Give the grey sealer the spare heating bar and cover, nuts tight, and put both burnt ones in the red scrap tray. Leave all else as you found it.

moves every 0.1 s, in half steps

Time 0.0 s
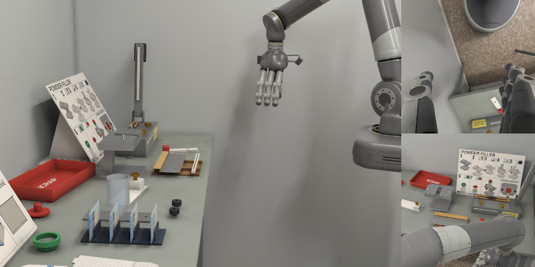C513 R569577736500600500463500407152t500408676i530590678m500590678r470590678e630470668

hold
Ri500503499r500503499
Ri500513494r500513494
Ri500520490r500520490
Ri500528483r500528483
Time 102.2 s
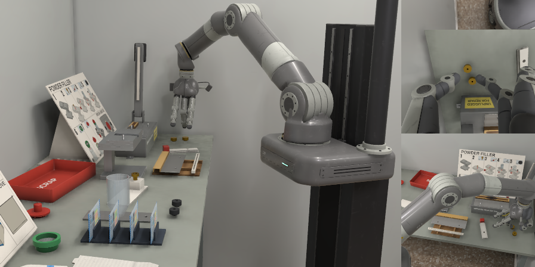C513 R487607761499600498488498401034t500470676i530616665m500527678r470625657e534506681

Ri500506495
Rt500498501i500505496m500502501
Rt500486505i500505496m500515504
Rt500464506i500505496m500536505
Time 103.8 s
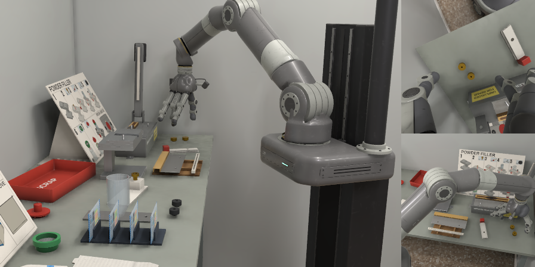C513 R485601756498600499446498416125t500423676i530624657m500572678r470625657e532501675

R482472464497588499500t500506500m500488500
R482478464498588501500t500507499m500488500
R483484462500588500500t500508499m500488500
R481488462500588500500t500508499m500488500
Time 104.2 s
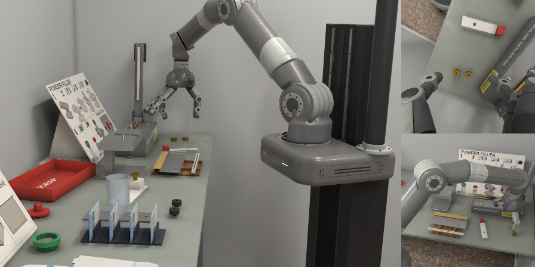C513 R481596748497600499405497469103t500431676i530624657m500557678r470625657e527496666

R479490463500588500500t500509500m500488498
R480492465500588500500t500509500m500488492
R480492465500588500500t500510500m500488486
R478494469501588502500t500510500m500488485
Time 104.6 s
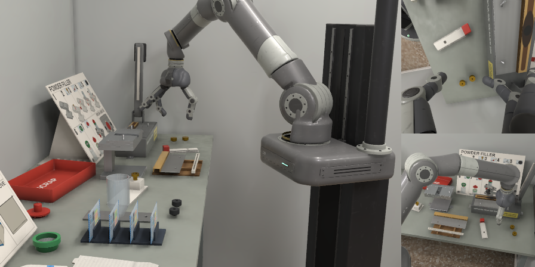C513 R476594740497600501407497537076t500441676i530624657m500540670r470625657e522493657

R476494470501588502500t500510500m500489490
R474496470500588500500t500511496m500496496
R470498475500588500500t500512490m500498499
R465500479500588500500t500512485m500497499
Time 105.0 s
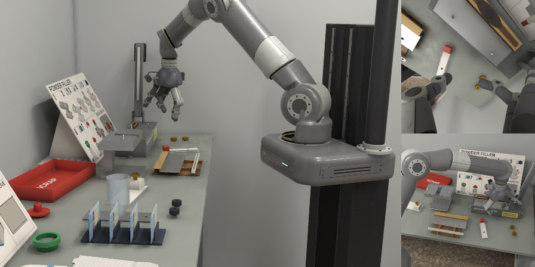C513 R470594734499600504452496588054t500454672i530624657m500531661r470625657e516494648

R460500482500588500500t500513486e454528471
R456502484500588500500t500510491m500498500e451534473
R453502486500588500500t500506500i500499501m500494498r500499501
R452502488500588500500t500494505i500500499m500499500r500500499
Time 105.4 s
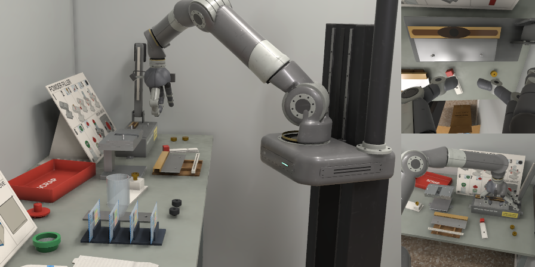C513 R461594730501600504519496598037t500468658i530624657m500528660r470624657e506501643

R450504489503588501500t500498499m500501500r500500499
R450504489502588499500t500500497i500501499r500501499
R449504487500588500500t500503497
R450506489501586502500
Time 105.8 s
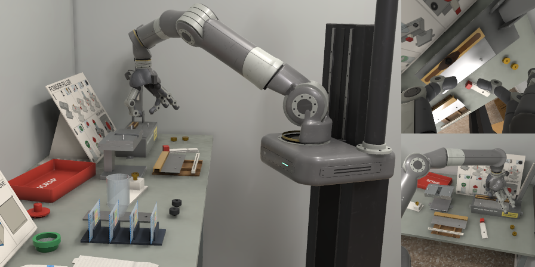C513 R451594728504600503571495570039t500466658i530625656m500528660r470625656e496512641

R453506490502584499500t500503500
R455504491500580500500
R462504495500568500500
R473502496500550500500
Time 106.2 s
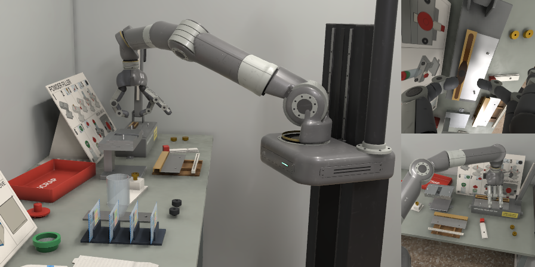C513 R439595725506600500599494508037t500469658i530625657m500529660r470625656e491523644

R483502497501532502500
hold
hold
hold
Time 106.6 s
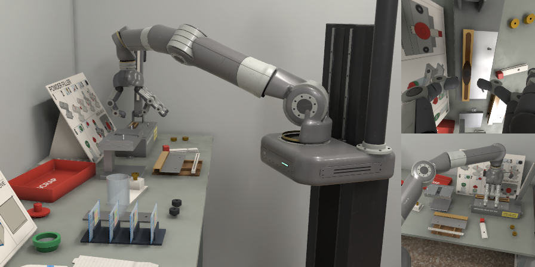C513 R437596725505600500600495494036t500469658i530625657m500529660r470625656e491525644

R500500500500500500500
hold
hold
R500518500
R499540498
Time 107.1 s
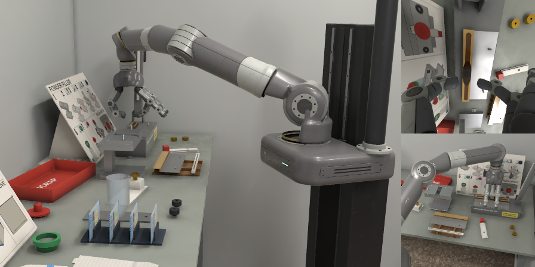C513 R437597725505600500600495494036t500469658i530625657m500529660r470625656e490526644

R499548498
R500544500
R502534499
R500522500
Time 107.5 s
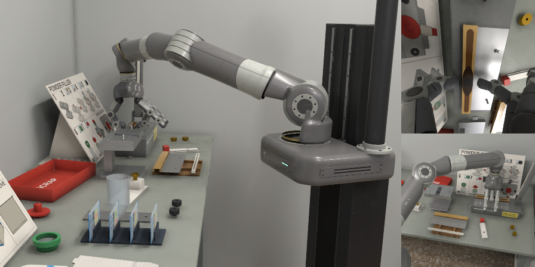C513 R437607725506600500600494494036t500469658i530625657m500529660r470625656e489529644

R500510500
hold
hold
Rt500504500m500496501
hold
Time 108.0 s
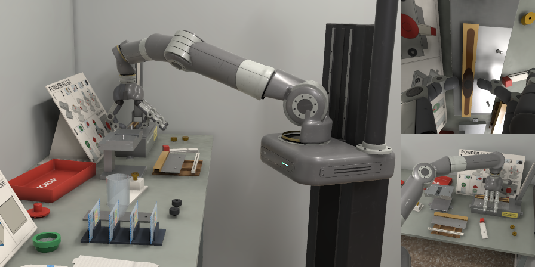C513 R437608725505600500600495494035t500470658i530625657m500528660r470625656e488529643

Rt500504500m500495500
Rt500503500m500495500
Rt500503500m500495500
Rt500503500m500495500
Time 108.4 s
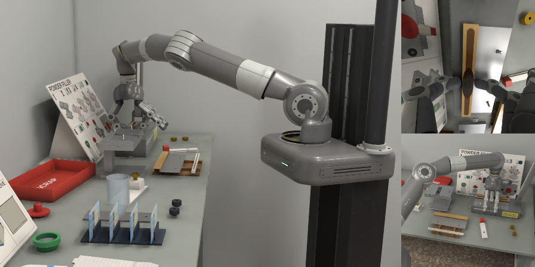C513 R437608725505600500600495494026t500473658i530625657m500523660r470625656e488530643

Rt500503500m500495500
Rt500504500m500501500
Rt500500499m500498499
Rt500502498i500496504m500494497r500496504
Rt500504497i500493506m500489495r500493506
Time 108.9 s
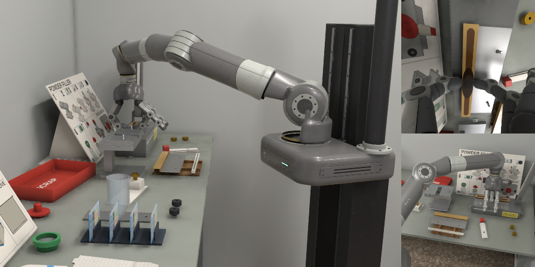C513 R437608725505600500600495494021t500476658i530624657m500520660r470624657e488530643

Rt500506497i500493506m500488495r500493506
Rt500506497i500492506r500492506
Rt500506498i500492506r500492506
Ri500492506r500492506
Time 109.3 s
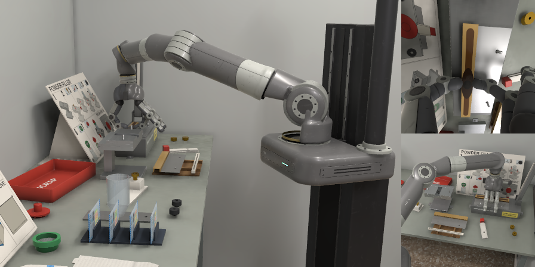C513 R437608725505600500600495494019t500476657i530615665m500518659r470615665e488530643

Ri500492505m500489495r500492505
Ri500492505r500492505
Ri500492505r500492505
R499496498i500492504r500492505
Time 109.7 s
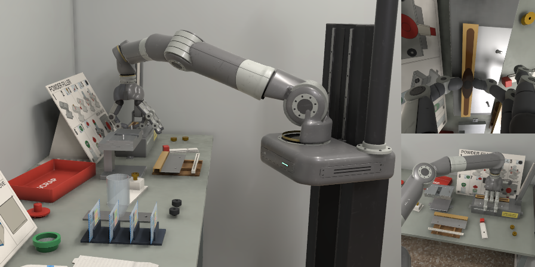C513 R437608725505600500600495494019t500477657i530605672m500519659r470605671e488530643

R499492498
R500486500
R498480501i500495502
R498472501t500506497m500489495r500499500
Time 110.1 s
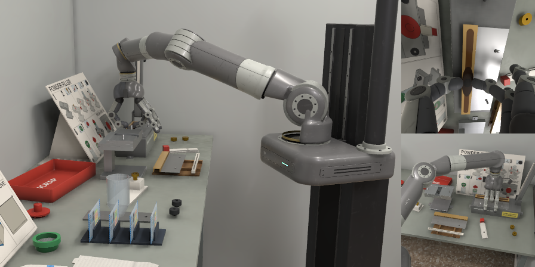C513 R437606725505600500600495494017t500478657i530599674m500518659r470600675e489528644

R499462498m500488494
R499456498t500506498r500499500e504492503
R497456495m500487494r500497501
R494454483
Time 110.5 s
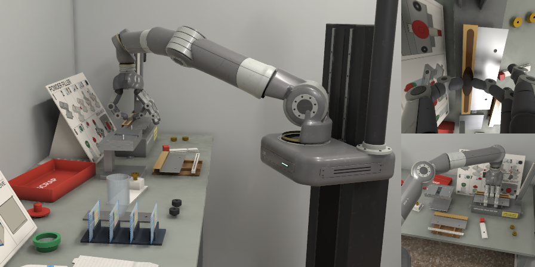C513 R437598725505600500600495494016t500478658i530595676m500518660r470598675e490526643

R487450466498502501500r500497501
R477446445
R471448428500504500500
R464458415500506500500
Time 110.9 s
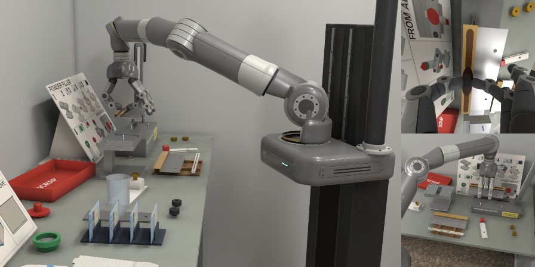C513 R433587715504600500600496493016t500478658i530595676m500517660r470595676e490520636

R462470407500506500500
R462484407500506500500
R462490405500506500500
R462492405498506501500
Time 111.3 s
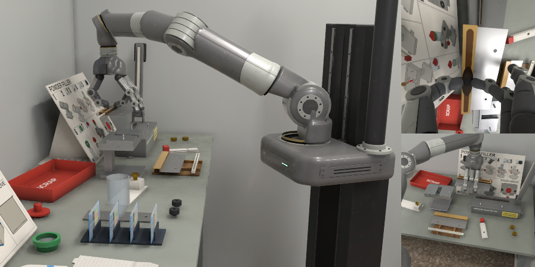C513 R425582695504600500599496488016t500478658i530595676m500517660r470594676e489516621

R462494405498506501500
R462498405500508500500
R463498404501508502500
R463500404501508502500
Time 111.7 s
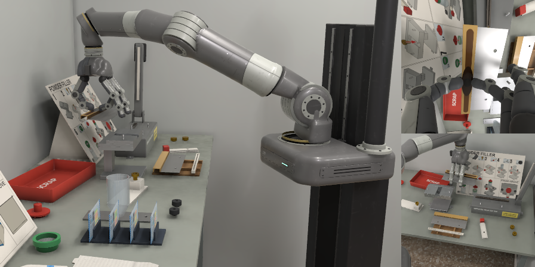C513 R415581671503600500598497481016t500478658i530595676m500517660r470594676e489516608

R463502404498508501500
R463506404498506501500
R462506405500506500500e496522455
R462506405500508500500
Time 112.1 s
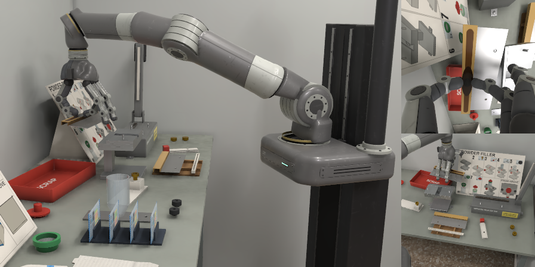C513 R407581650502600500597498476016t500478658i530595676m500517660r470594676e489519598

R462510405498508501500
R462512407499508503500
R464516406
R470528412
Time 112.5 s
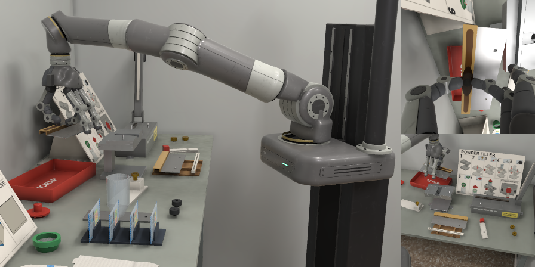C513 R398584629501600500595499470016t500478658i530595676m500517660r470594676e488524590

R476538425500496500500
R487538446499492503500
R494530465499492503500
R498514483
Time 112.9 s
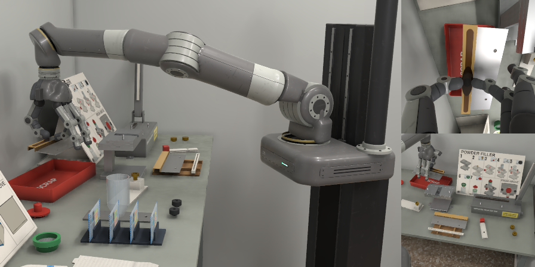C513 R394592616500600500597500474016t500478658i530595676m500517660r470594676e488528585

R498504496
hold
hold
R499516498
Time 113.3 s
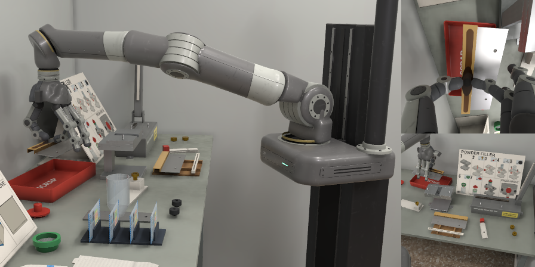C513 R394593615500600500597500475016t500478658i530595676m500517660r470594676e488529584

R496536497
R496556496
R496562497
R497554499
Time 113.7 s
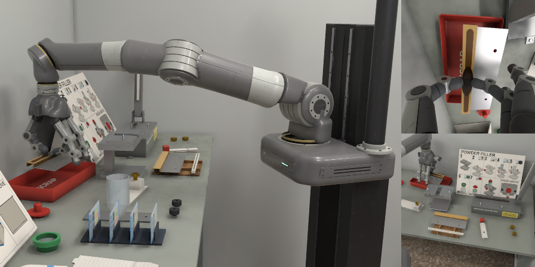C513 R393604615500600500597500475016t500478658i530595676m500517660r470594676e487534583

R497542499
R500540500
R500540500
R500538500
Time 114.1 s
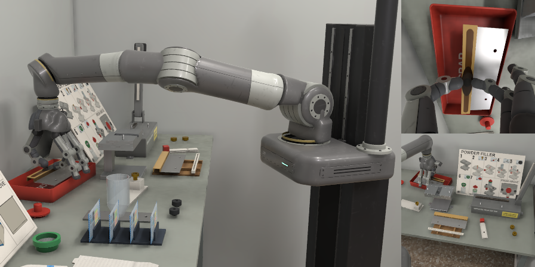C513 R393614614500600500597500475016t500478658i530595676m500517660r470594676e486538582

R500536500e498522492
R500526500
R500518500t500505498m500491495
Rt500502499m500497498
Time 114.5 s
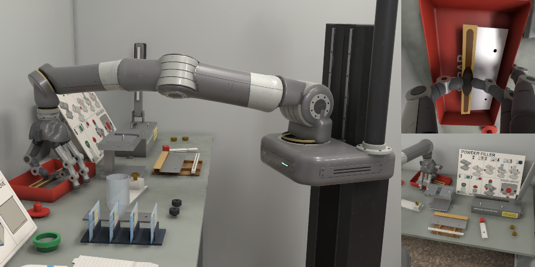C513 R393620614500600500597500475016t500478658i530595676m500517660r470595676e485541581

Rt500499500m500501500
Rt500498500m500502500
Rt500496500m500504500
Rt500496500i500511494m500507500r500511494
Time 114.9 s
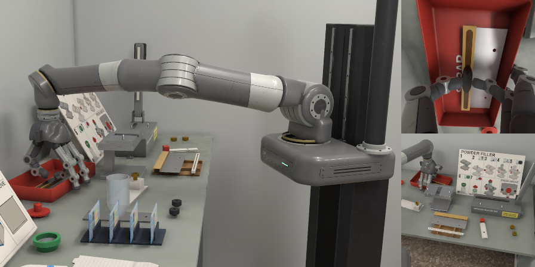C513 R393620614500600500597500475020t500476658i530595676m500519660r470595676e485541581

Ri500517491r500517491
Rt500499500i500517490r500517490
Ri500515490r500515490
Ri500513490r500513490
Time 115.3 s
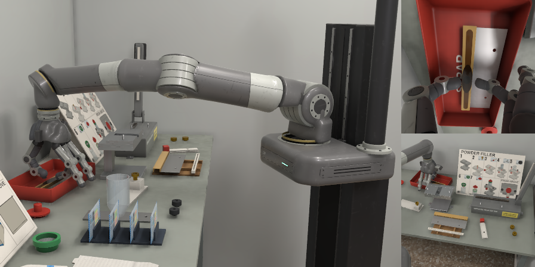C513 R393620614500600500597500475028t500474658i530613666m500524660r470613666e485541581

Ri500510492r500510492
Ri500507495r500507495
Rr500504497
hold
hold
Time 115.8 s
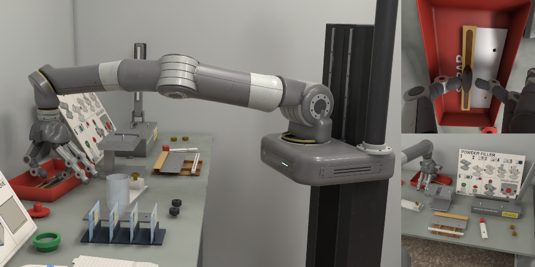C513 R393620614500600500597500475028t500473658i530625657m500524660r470625657e485541581

R500484500
R501464502
R502452504500504500500
R502446508500512500500m500499500
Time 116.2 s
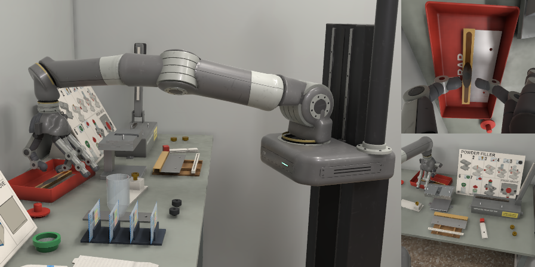C513 R393615615500600500597500474028t500473658i530625657m500524660r470625657e486538581

R502426517500522500500t500502499i500498501m500496498r500498501
R504406530499530498500t500501500i500500499m500499500r500500499
R510398547499528498500t500503499i500499501m500495498r500499501
R519406564499522498500t500505498i500496504m500492497r500496504
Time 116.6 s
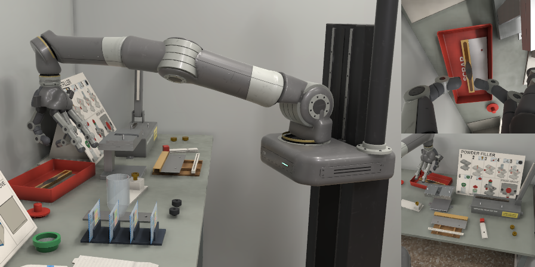C513 R394597620500600500590500457025t500474658i530623658m500522660r470623658e486531587

R530426583499508498500t500501500i500501500m500501500r500501500
R541448600499496498500t500499501
R549468607499488498500m500505502e507470532
R552480608502484499500
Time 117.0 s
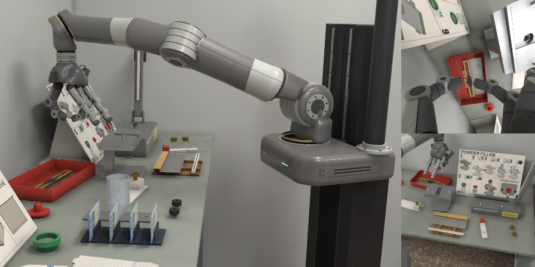C513 R403582642501600499590499456023t500476658i530624658m500522659r470625657e488522595

R551490611502482499500
R547492613499482498500
R546498615499482498500
R546500614501484497500
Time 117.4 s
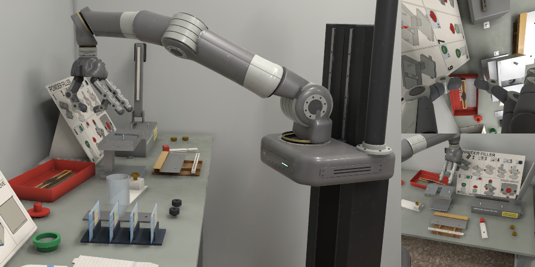C513 R414580667501600499595498469024t500475658i530624657m500522660r470625657e489517606

R546502614502486499500
R544504615502486499500
R546506614502486499500
R545510612500486500500
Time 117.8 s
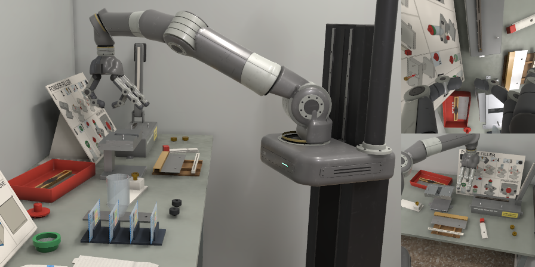C513 R423581690503600499598497479024t500475658i530624657m500522660r470625657e490516621

R545520612500486500500
R545532607500486500500
R538544595502488499500
R533552580502490499500
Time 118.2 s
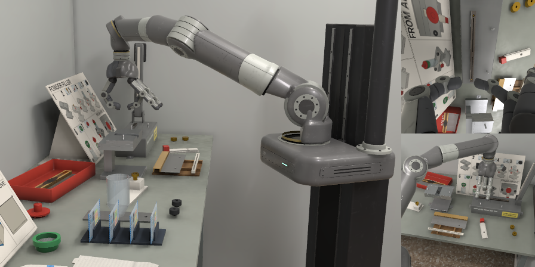C513 R434588716504600499599496491024t500475658i530624657m500522660r470625657e491520638

R523546555500494500500
R515532535501496502500
R507514514
R502504504502500499500
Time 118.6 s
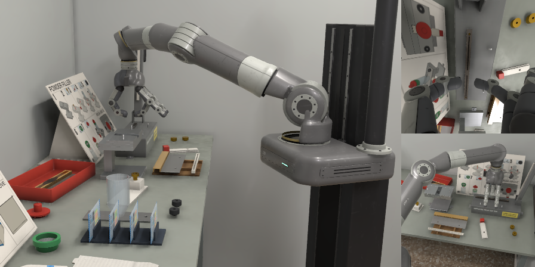C513 R437596725503600499600497494024t500475658i530624657m500522660r470625657e491524644

hold
hold
R499520498
R499542498
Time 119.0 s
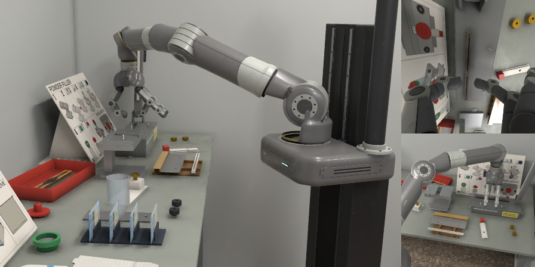C513 R437597725504600500600496494024t500475658i530624657m500522660r470625657e491525644

R500550500
R500544500
R500534500
R500524500
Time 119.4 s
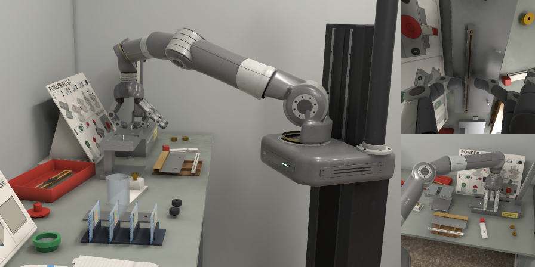C513 R437607725504600500600496494024t500475658i530624657m500522660r470625657e489528644

R500510500
hold
R500502500t500505500m500496500
Rt500506500m500495500
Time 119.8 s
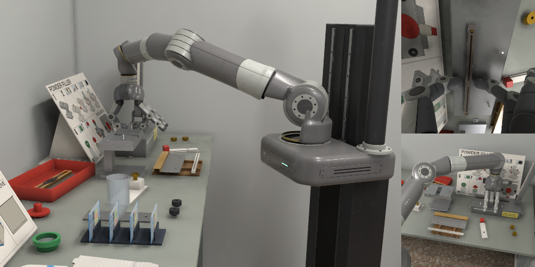C513 R437608725504600500600496494023t500476658i530624657m500522660r470625657e489529643

hold
Rt500504500m500495500
Rm500495500
Rt500502500m500495500
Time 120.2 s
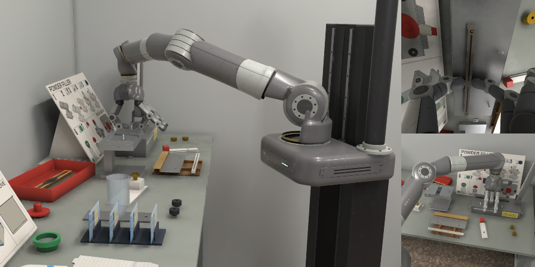C513 R437608725504600500600496494011t500482657i530624657m500516660r470625657e489529643

Rt500503500m500501500
Rt500503501m500501500
Rt500499500m500497499
Rt500501498i500498502m500492496r500497502
Rt500503497i500494505m500488494r500493506
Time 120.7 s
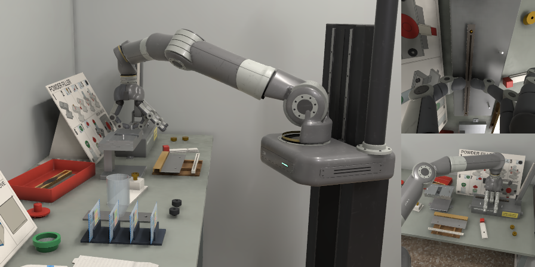C513 R437608725504600500600496494008t500483657i530623658m500514659r470622659e489529643

Rt500505497i500492507m500488494r500493506
R500500500i500492506r500492506
Rt500506498i500492506r500492506
Ri500492506r500492506
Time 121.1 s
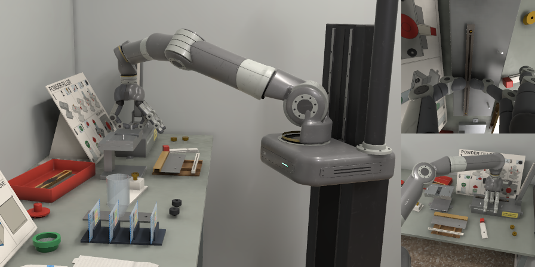C513 R437608725504600500600496494006t500484657i530613666m500513659r470613666e489529643

Ri500492505r500492505
Ri500493505m500490495r500492505
hold
R500496500t500505497i500496502r500494503e496504497
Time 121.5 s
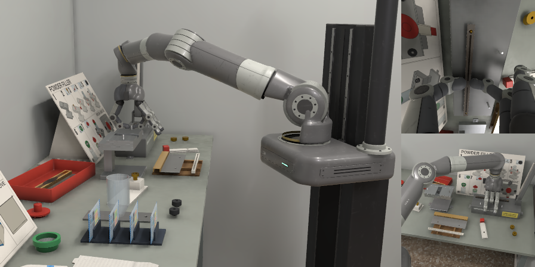C513 R437608725504600500600496494006t500484657i530606671m500513659r470605672e489529643

R500492500i500501499r500495503
R499488498t500506497i500502499m500489495r500495503
R499482498i500498501r500496502
R500470500i500497502r500498501
